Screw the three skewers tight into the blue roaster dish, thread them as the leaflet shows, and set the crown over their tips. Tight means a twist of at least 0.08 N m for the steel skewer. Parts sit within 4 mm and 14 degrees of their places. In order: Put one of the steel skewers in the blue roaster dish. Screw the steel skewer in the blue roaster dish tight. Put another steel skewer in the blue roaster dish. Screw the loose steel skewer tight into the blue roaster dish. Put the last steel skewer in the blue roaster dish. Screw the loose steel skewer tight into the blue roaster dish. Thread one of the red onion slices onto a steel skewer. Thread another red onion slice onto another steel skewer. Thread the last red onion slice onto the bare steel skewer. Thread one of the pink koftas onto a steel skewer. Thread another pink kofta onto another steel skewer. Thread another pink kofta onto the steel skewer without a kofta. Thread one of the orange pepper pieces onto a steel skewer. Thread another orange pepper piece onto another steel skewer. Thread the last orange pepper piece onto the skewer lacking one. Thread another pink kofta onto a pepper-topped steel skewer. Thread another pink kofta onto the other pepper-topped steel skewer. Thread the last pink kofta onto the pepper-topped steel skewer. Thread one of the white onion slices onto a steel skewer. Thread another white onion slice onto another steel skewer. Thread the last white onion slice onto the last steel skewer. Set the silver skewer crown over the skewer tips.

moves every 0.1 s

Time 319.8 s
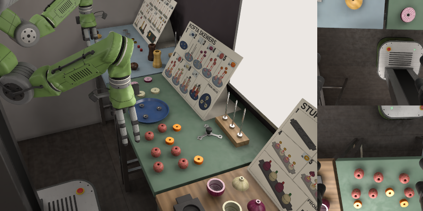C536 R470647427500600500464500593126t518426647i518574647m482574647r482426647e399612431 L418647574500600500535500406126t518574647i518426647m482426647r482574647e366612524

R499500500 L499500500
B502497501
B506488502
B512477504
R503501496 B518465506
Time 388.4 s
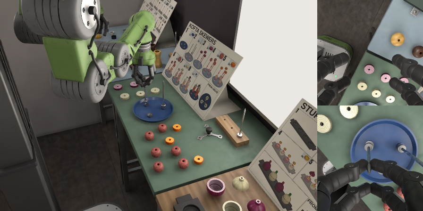C536 R482662513500600500598500482000t518491646i518507647m482505646r482495646e463597438 L424638577500600500569500572056t518536646i518464646m482465646r482536646e413597504

hold
hold
hold
R500498499
R500497499
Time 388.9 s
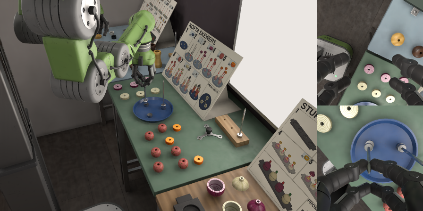C536 R482662513500600500598500482000t518491646i518507647m482505646r482495646e463597437 L424638577500600500569500572056t518536646i518464646m482465646r482536646e413597504

R501496500
hold
R500498499
hold
hold
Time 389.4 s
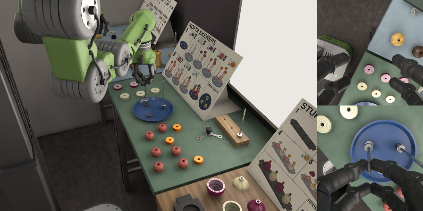C536 R482661513500600500598500482000t518491646i518507647m482505646r482495646e463596438 L424638578500600500569500572056t518536646i518464646m482465646r482536646e413597504

hold
R499500499
hold
R499501499
R499501499
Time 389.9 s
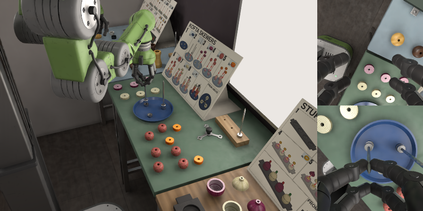C536 R482662513500600500598500482000t518491646i518507647m482505646r482495646e463596438 L424638578500600500569500572056t518536646i518464646m482465646r482536646e413597504

R499502499
R500503498
R500504498
R500504498
R499505498
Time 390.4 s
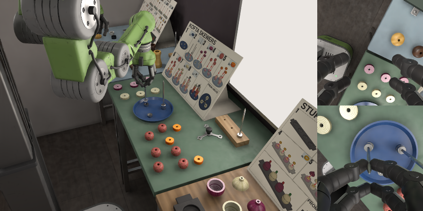C536 R482663513500600501598500482000t518491646i518507647m482505646r482495646e463597438 L424638577500600500569500572056t518536646i518464646m482465646r482536646e413597504

R499506498
hold
hold
hold
R499501496
R499497496
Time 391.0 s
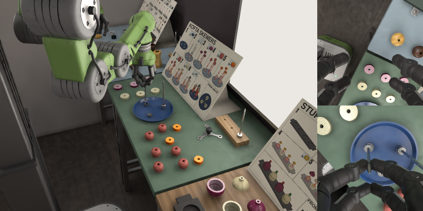C536 R482663513500600501598500482000t518491646i518507647m482505646r482495646e463597438 L424638577500600500569500572056t518536646i518464646m482465646r482536646e413597504

R499497497
hold
hold
R499498499
R500497499
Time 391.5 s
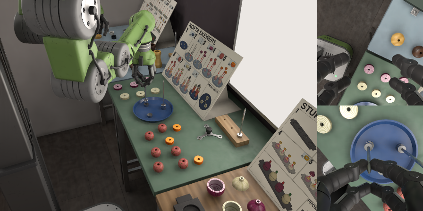C536 R482662513500600500598500482000t518491646i518507647m482505646r482495646e463597438 L424638578500600500569500572056t518536646i518464646m482465646r482536646e413597504

R500496499
R500496499
hold
hold
hold
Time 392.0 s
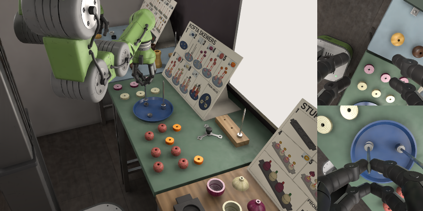C536 R482661513500600500598500482000t518491646i518507647m482505646r482495646e463596438 L424638578500600500569500572056t518536646i518464646m482465646r482536646e413597504

R500500498
R501500498
R501501498
R500502498
R500503498
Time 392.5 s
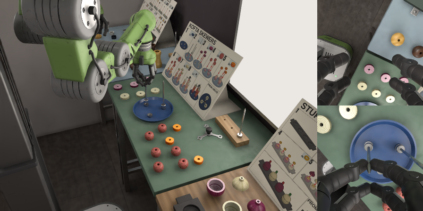C536 R482662513500600500598500482000t518491646i518507647m482505646r482495646e463597438 L424638577500600500569500572056t518536646i518464646m482465646r482536646e413597504

R500503499
R499503499
R499504499
R499503498
R500502498i500479488
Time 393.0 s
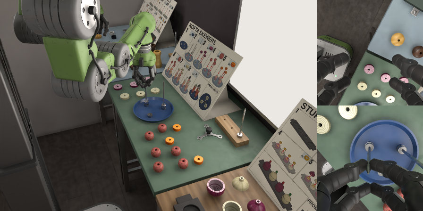C536 R482664513500600500598500482000t518491647i518507647m482505646r482495646e463597438 L424638578500600500569500572056t518536646i518464646m482465646r482536646e413597504

hold
hold
R498502499500513500500
R496502500500528500500
R494501501499542500500
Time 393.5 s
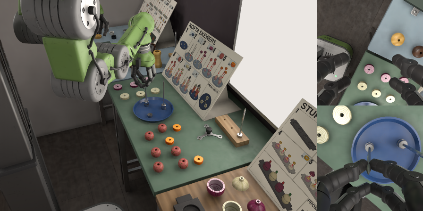C536 R481664514500600501591500458000t518491647i518507646m482505646r482495646e463598438 L424638577500600500569500572056t518536646i518464646m482465646r482536646e413597504

R494501502499551500500
R494502504500555500500
R495502506500556500500
R497501506500557500500
R498501507500557500500
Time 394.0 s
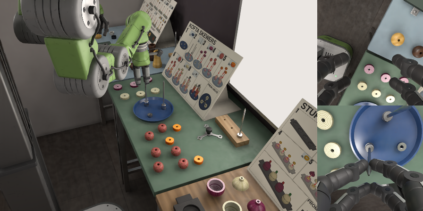C536 R479664517501600500514500401000t518491646i518507646m482505646r482495646e462601441 L424638577500600500569500572056t518536646i518464646m482465646r482536646e413597504

R500501507500556500500
R502501507500556500500
R504501507500556500500
R505501506500556500500
R507501505500556500500
